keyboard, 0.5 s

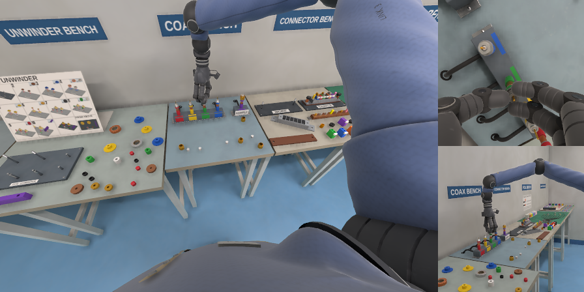R -83 454 703, -3 100 -9, -38 -9 -92, 0, tips 0 -13 158, 15 9 160, -15 7 159. Base. Camera 565, 0 77 64, 100 0 0

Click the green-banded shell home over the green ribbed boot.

> f14 thumb 0 -1 1
